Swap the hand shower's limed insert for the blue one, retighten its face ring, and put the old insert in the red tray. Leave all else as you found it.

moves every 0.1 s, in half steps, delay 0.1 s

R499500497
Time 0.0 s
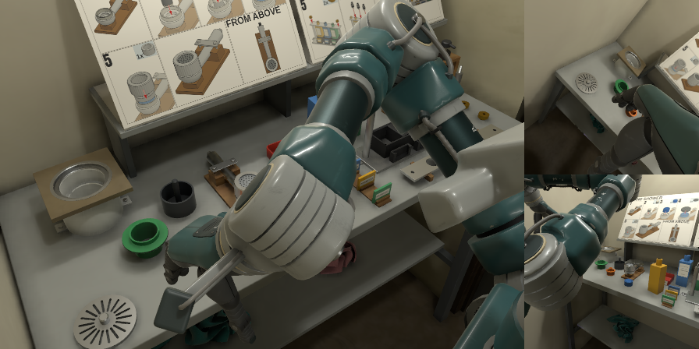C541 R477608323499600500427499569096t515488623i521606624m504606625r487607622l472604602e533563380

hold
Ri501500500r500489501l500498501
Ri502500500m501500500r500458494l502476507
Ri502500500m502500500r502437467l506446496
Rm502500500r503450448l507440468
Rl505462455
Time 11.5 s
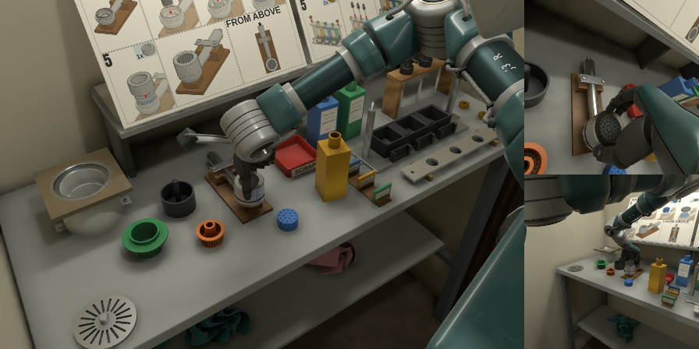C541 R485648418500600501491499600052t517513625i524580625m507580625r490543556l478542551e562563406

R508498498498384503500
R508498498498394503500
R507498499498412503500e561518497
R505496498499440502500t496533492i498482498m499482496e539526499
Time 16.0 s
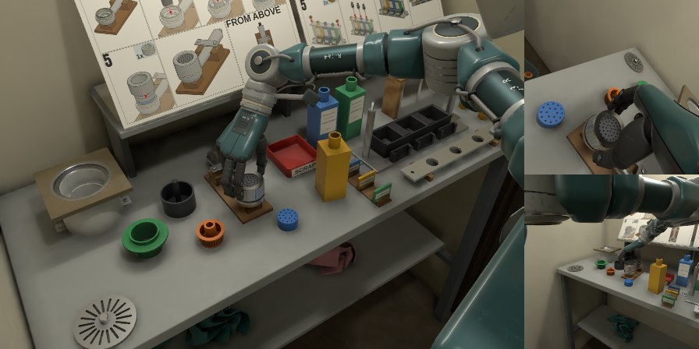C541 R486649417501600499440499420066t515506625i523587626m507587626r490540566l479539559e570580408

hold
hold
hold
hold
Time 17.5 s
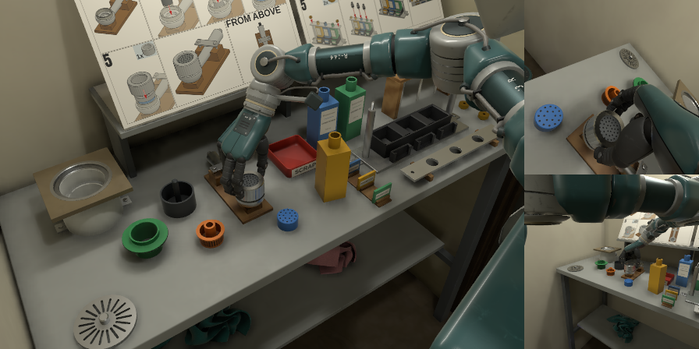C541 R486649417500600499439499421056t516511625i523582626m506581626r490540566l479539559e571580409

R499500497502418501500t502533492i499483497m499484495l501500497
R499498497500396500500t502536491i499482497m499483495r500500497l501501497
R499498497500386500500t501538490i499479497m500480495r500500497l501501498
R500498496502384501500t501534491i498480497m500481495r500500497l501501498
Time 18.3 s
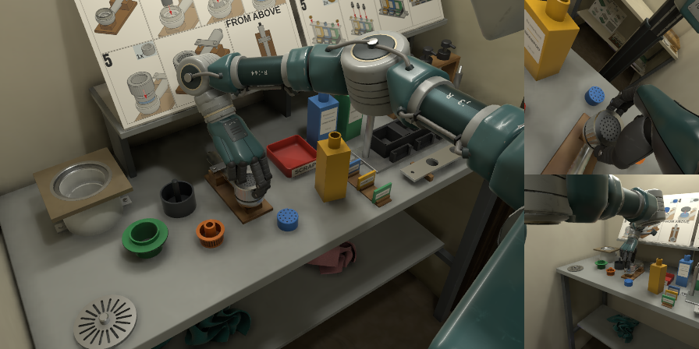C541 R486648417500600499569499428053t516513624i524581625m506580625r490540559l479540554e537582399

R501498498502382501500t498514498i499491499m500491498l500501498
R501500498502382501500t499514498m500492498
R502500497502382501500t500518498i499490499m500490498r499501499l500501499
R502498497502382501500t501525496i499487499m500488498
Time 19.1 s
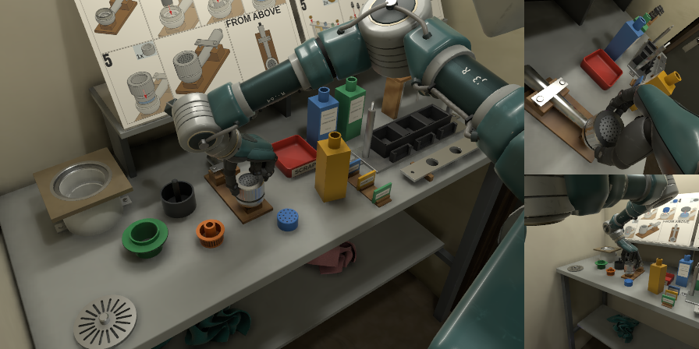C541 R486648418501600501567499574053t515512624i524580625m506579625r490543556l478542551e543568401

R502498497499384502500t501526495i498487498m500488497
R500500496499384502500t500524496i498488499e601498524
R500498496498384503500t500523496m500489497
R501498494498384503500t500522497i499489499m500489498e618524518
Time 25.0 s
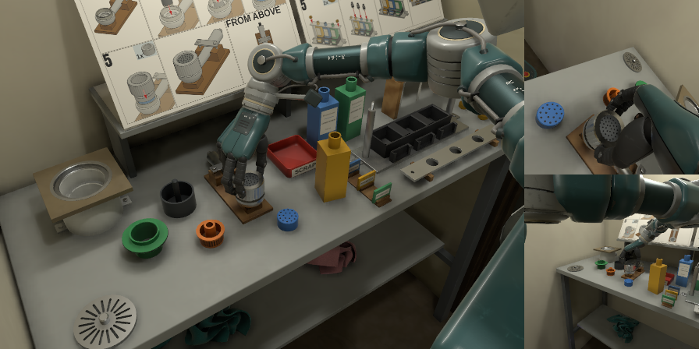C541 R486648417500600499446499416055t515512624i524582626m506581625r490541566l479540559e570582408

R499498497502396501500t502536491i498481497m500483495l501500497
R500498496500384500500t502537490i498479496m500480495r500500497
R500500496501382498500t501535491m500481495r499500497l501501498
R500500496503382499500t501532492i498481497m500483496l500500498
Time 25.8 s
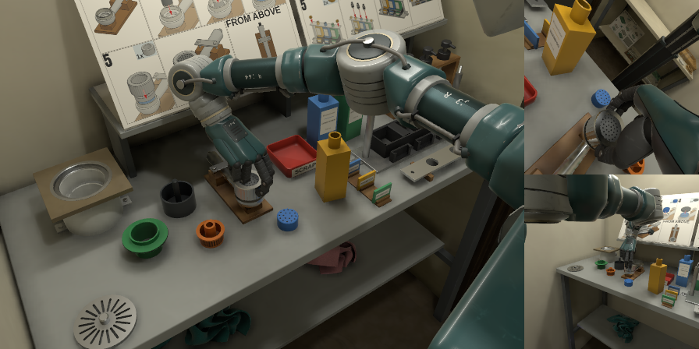C541 R486648417500600499582500443053t515513624i524581625m506581625r490540559l479540553e535581399

R502500497500382500500t499514498l500501498
R502500497500382500500t499516498r500501499
R502500497502384501500t500522497i499489499m500490498
R502500497501384503500t500526495i499487498m500488497r500501499
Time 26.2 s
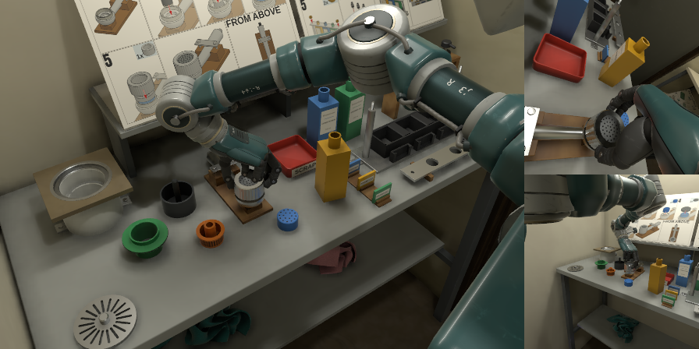C541 R486648417501600500598499522053t515512624i524580625m506580625r490542557l478541551e535573398

R502500497499384502500t501527495r499501499
R502500497499382502500
R502500497501382503500
R502498497501384503500t500526496
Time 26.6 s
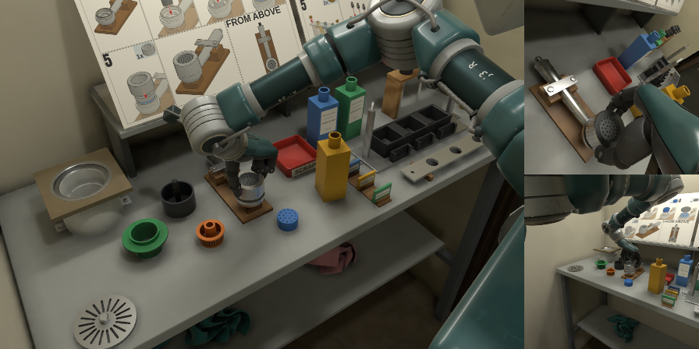C541 R486648418501600501551499586052t515512624i524580625m506580625r490543556l478541551e546565402

R503498495499384502500
R503500495499382502500t500525496i498489499m500490498e614512522
R503498495498382503500t500524496e624528519
R502498497498384503500t499523496
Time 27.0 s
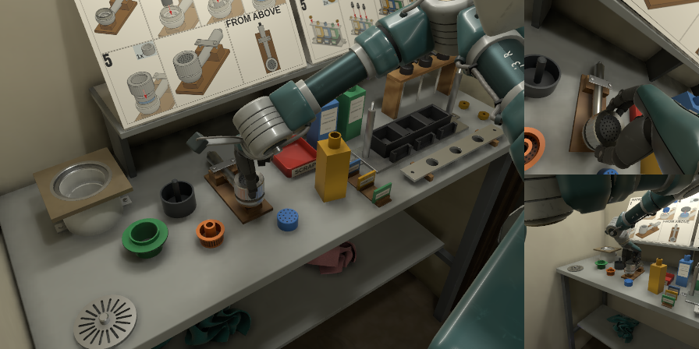C541 R486647417500600501482499598053t515513625i524580625m506580625r489543556l478541551e564562406

R502498497498386503500t499522496
R500498496498400503500e572516499
R502496497498422503500e551526499
R501496498499456502500t500524496i499486499m501487498
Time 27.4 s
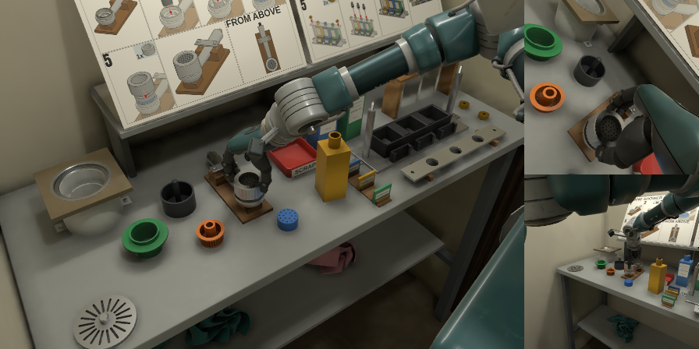C541 R486647417500600500418500558053t514513624i524581625m506581625r489543556l478541551e583566408

R501498498499484502500
hold
hold
Rt501517497i499491498m500491498
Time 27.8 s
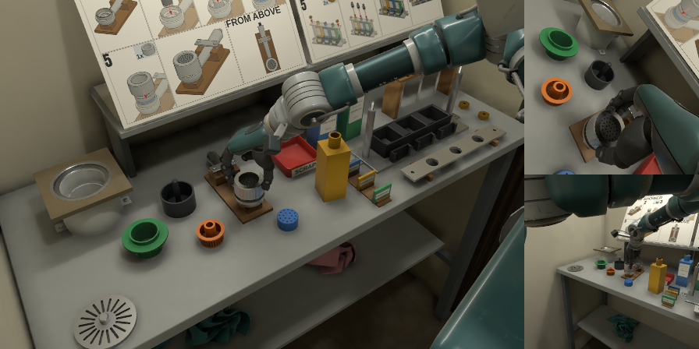C541 R486647417499600500409499541053t514513625i525580626m506581626r489543556l478541551e586568407

R502498497500504500500t500506500i499497500m500497500
R502498497500510500500t500499500i500501500m500501500
R500496496500516500500t500499500i500501500m500501500
R501498498499534497500t500498500i500501500m500501500
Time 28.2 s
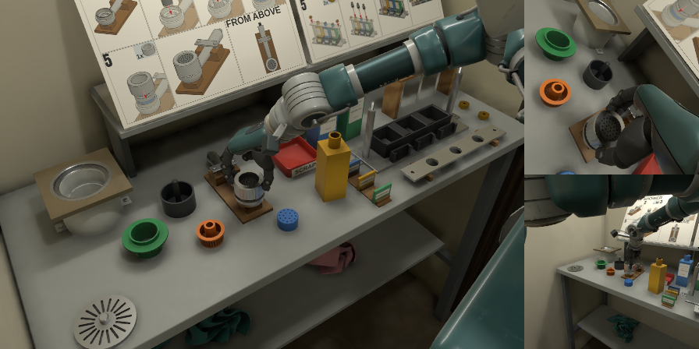C541 R486647417498600500410499543055t513512625i525582626m507582626r489543556l478541551e586568407

R501500498499554497500t500498500i500502500m500502500
R500502496499582497500t501495500i499505500m500505500r500499501l500499501
R500502496501602498500r501497503l501498503
R497498496501614498500t501497500m500502500r500498506l501498505
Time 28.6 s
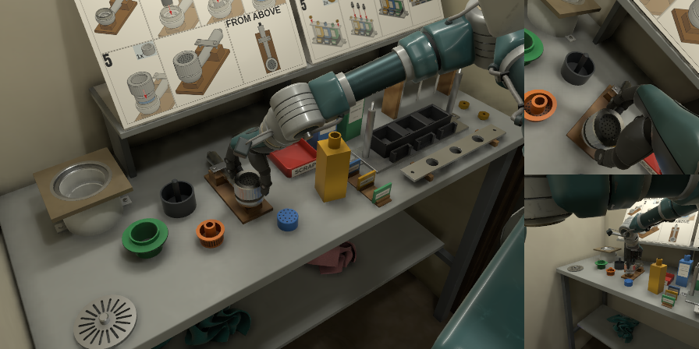C541 R486647417499600499438500579063t514508625i524586626m507586626r490542557l478541552e582570408

R497498496501616498500i499500500
R499500497502616497500t501500500i500499500r500500503
R499500497502616497500r500500502l500500502e397510484
R500498496500616496500r500500502
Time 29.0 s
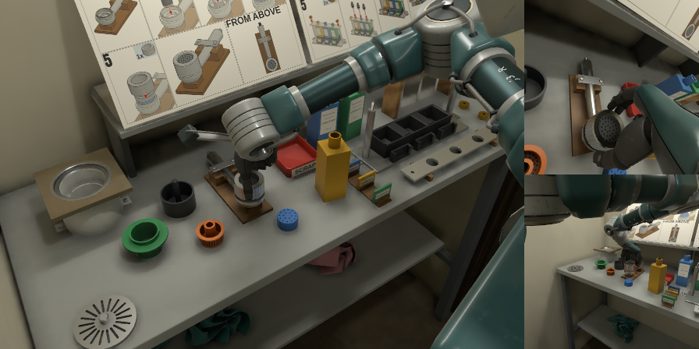C541 R486648418499600501514499599066t515506625i524587626m507587626r490540562l479539556e563572408

R500498496499616497500r500500502l500500502
R500500496499616497500r500500502
R500500496499616497500r500500502l501500502
R499500497499616497500
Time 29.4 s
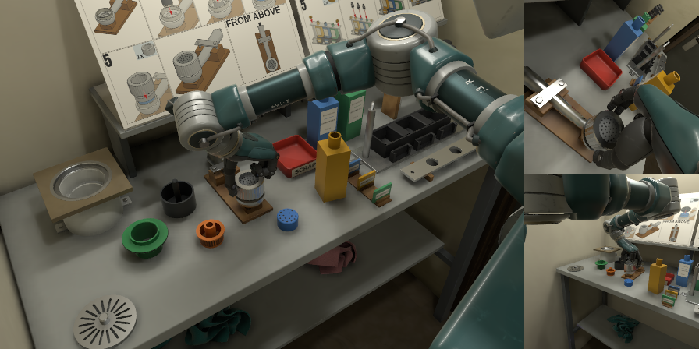C541 R486647417500600501581499558066t515506625i524587626m507587626r490540565l478539558e546577403

R499500497499616497500
R499498497501616498500e447482475
R499498497500616500500e457462478
R497492501502616501500
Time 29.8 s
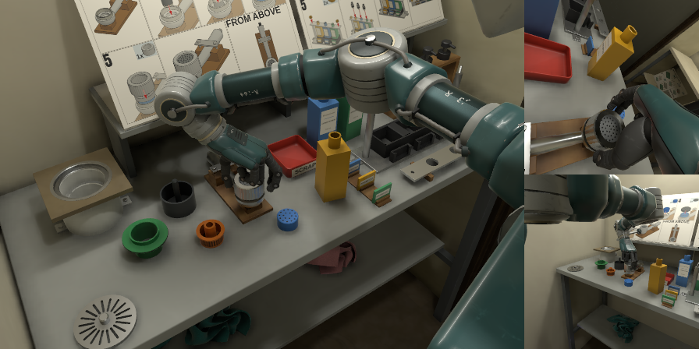C541 R486648417502600500598498480066t515506625i524587626m507587626r490540566l479539560e536581399

R501498498500614500500
R503500499501614498500
R503498499501614498500
R504498497500616500500
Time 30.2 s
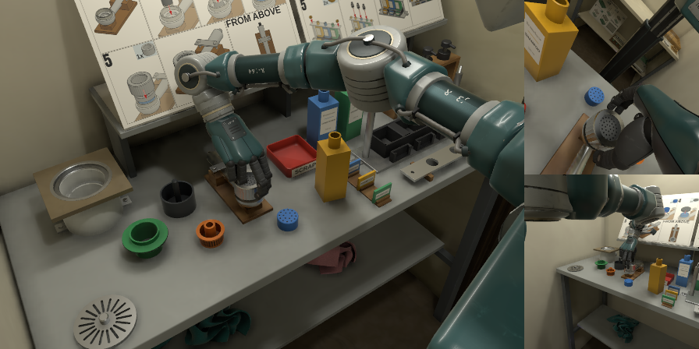C541 R486648417501600500554499416066t515506625i524587626m507587626r490540566l479539560e536580399

R504498497500616500500
R504498497500616500500
R500498496500612500500
R500496496502598501500
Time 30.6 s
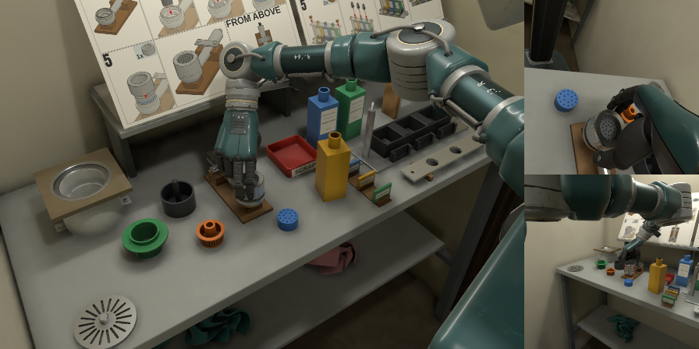C541 R486648418501600499476499403066t515506625i524587626m507587626r490540566l479539560e555581406

R500496496501576503500
R500498496501544503500
hold
hold
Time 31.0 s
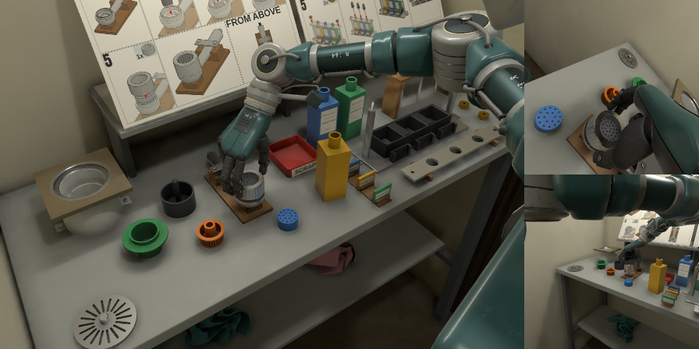C541 R486648417500600499435499424066t515506625i524587626m507587626r490540566l479539560e571579409

hold
hold
Rt500505500i500496500m500495500
Rt500509500
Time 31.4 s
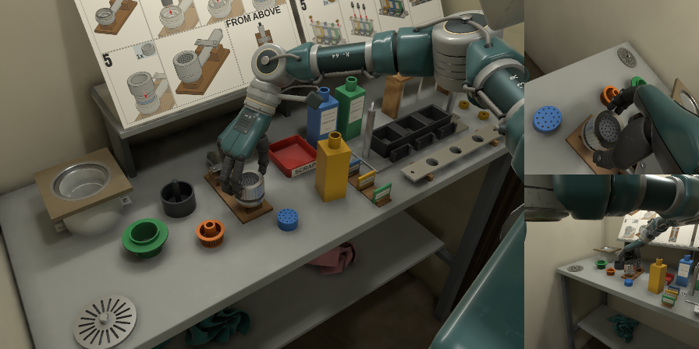C541 R486648417500600499436499423066t515506625i524587626m507587626r490540566l479539560e572579409

R499498497500496500500t500504500i500496500m500495500
R499498497500492500500t500499500i500495500m500494500
R500498496500472500500m500499500
R500498496502448501500t500501500i499500500m500499499
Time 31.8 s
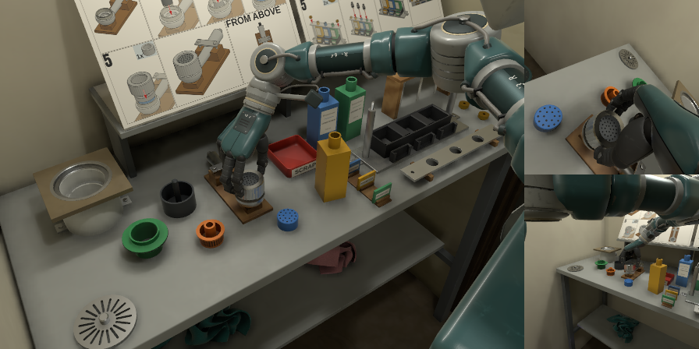C541 R486648417500600499439499421057t515510625i524582626m506581626r490540566l479539560e571579409

R501500498502418501500t500515499i499494499m500493498r500500499l500500499
R501500498502396501500t501529495i499487498m500486496r500500497l500500497
R499500497500384500500t502537491i499480497m499481495
R499500497500382500500r500500497l501500497
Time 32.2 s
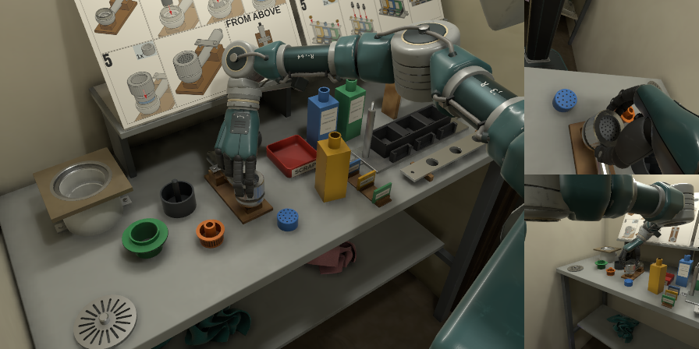C541 R486648417499600499494499400053t515513625i524581625m506581625r490540564l479539558e556582406

R500500496503384499500t502536491i498479497m500480495r500500497l501501498
R502500497503384499500t501533492i498480497l501501498
R502500497503382499500t501529494i498484498m500484497r500500497l500500498
R502500497502382501500t501525495i498487498m500487497l500500498
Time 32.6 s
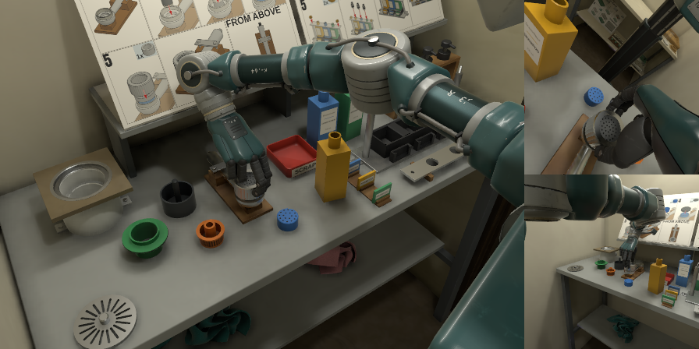C541 R486647417500600499569499427052t515513625i524580625m506580625r490540561l479540555e537582399

R502500497502382501500t500520497i499490499m500489498r500501497l500500498
R501500498502384501500t500516497i499491499m500491498l500501498e502460501
R502500497502384501500t500515498i499492499m500492499r500501498
R502500497500384500500r500501498l500501499
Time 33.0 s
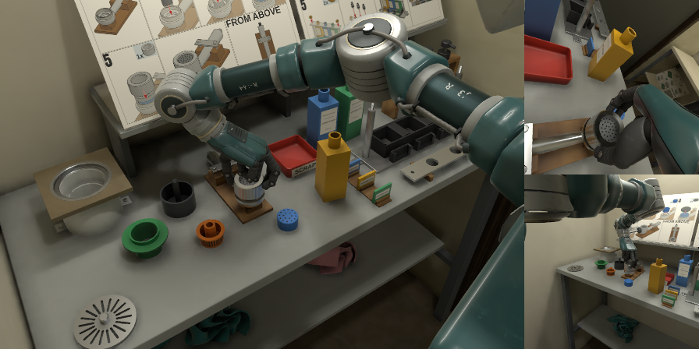C541 R486647417501600500600499501053t515512624i524580625m506580625r490541558l479540552e535576398

R502500497500384500500t500522497i499489499m500489498r500501499l500501499
R502500497499384502500t500527495i499487498m500488497r500502499
R502500497499384502500t500529494i499486498m500487497e563458519
R502500497499384502500
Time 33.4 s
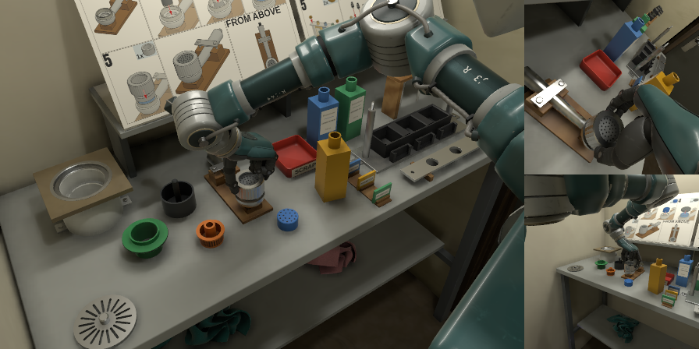C541 R486647418500600501568499574053t516512624i524580625m506579625r490542556l478541551e543567401

R500500496499384502500t500528495i499487499
R500500496499384502500t499526496i499488499m501488498e601496524
R502498497498384503500t499525496m501489498
R501498494498384503500t499522496i499489498m500490498e620528519
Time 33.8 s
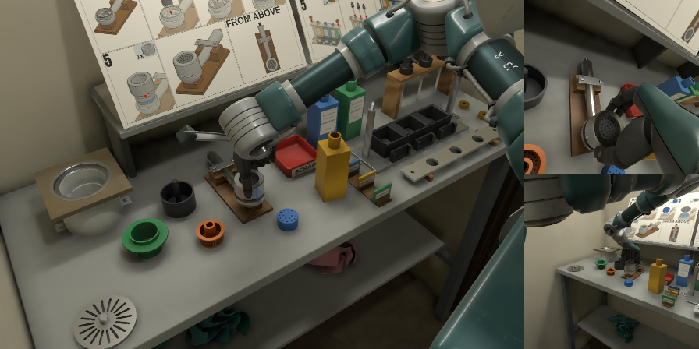C541 R486647418500600501492499600053t516512624i524580625m506580625r490543556l478542551e559562405

R500498496498384503500t499520497i498489499m500490498
R502498497499386502500t500518497i498490499e597526503
R502498497499402502500t501520497i498488499m500488498e572520499
R502498497498424503500t501522496i499486498m500486497
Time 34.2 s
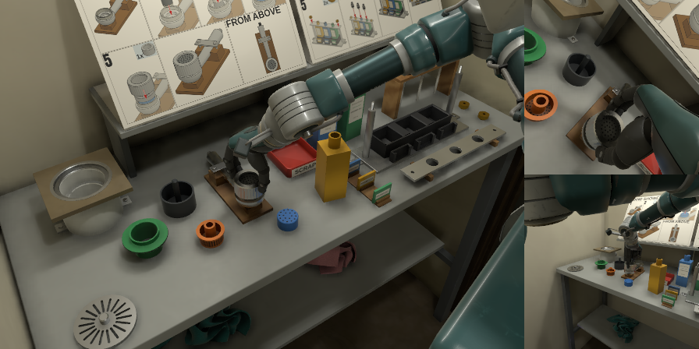C541 R486647417500600501423500564053t514513624i524581625m506581626r490543556l478542551e580566408

R501498498498456503500t501524496i499485498m500485497
Rt502525496
Rt502524496
hold
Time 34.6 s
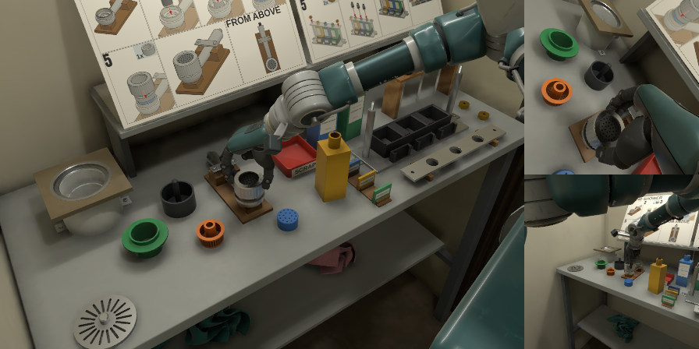C541 R486647417499600501408499540053t514513624i525581625m506581626r490543556l478542551e586567407

Rt503523496i498487498m500486497
R501494498t503522496m500487497
R501488498
R501480498t502521497
R500472500t502523497
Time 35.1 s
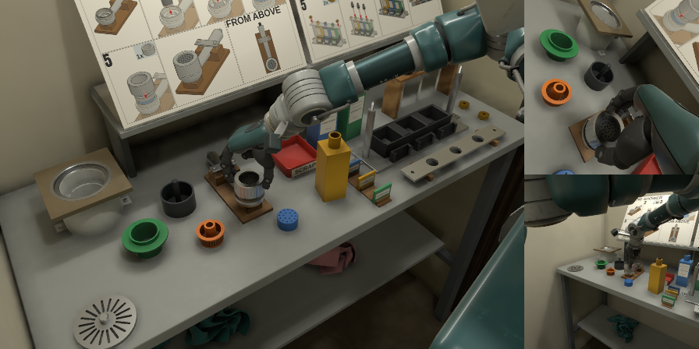C541 R486646417499600501409499540053t515512624i524580625m506580625r490543556l478542551e586567407

R499468497
R499464497
R497470489t502525496
R488478477500498500500
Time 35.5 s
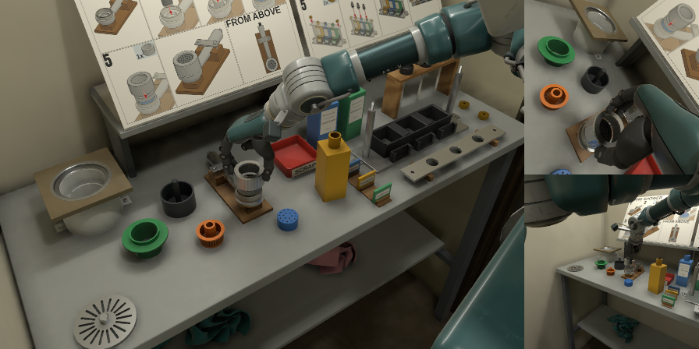C541 R486640417499600500409499541053t515512624i524580625m506579625r490543556l478542551e588564407

R476490452
R464496429500496500500
R455504408500494500500
R450508401500492500500
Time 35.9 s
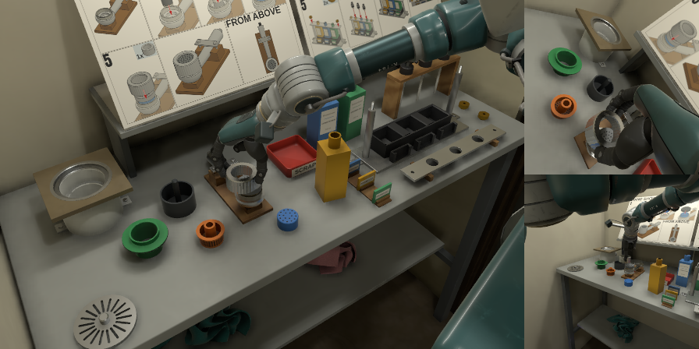C541 R482637409499600500408499540053t515512624i524580625m506579625r490543556l478542551e584563407

R450518401500492500500
R452530405500490500500e423508498
R458548415500492500500
R465564428500492500500
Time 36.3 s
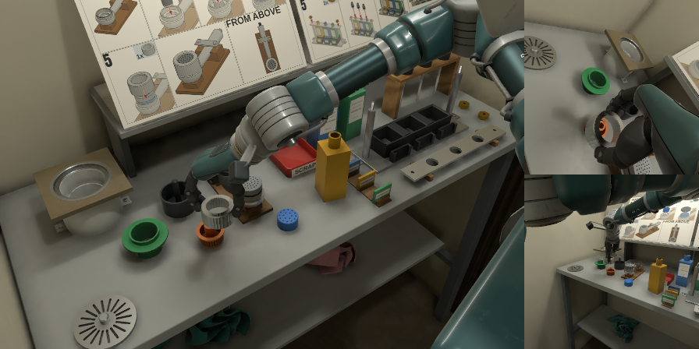C541 R473640392499600500406499535053t515512624i524580625m506579625r490543556l478542551e569564407

R475572447500494500500
R485568469500496500500t501526495
R494556485
R498542495
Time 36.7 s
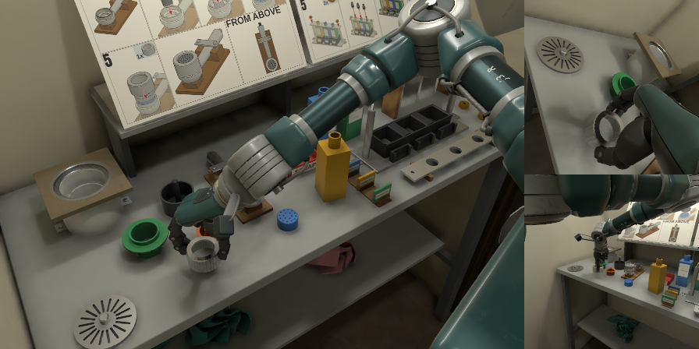C541 R466654379499600500405500530053t515512624i524580625m506579625r490543556l478542551e558572407

R501526498
R501512498
Rt501524496
hold
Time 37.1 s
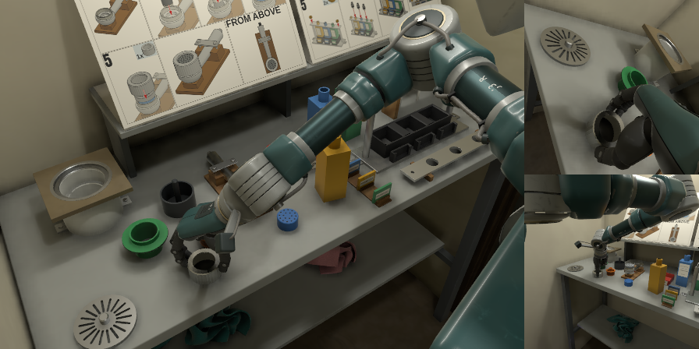C541 R465661379499600500405499530053t515512624i524580625m506580625r490543556l478542551e556577406

hold
R501500498t500512499i499494500m500494499
R501498498t500501500i500500501m500500501
Rt500499500i500501500m500501500
Rt500499500i500501500m500501500
Rt500499500i500502500m500502500
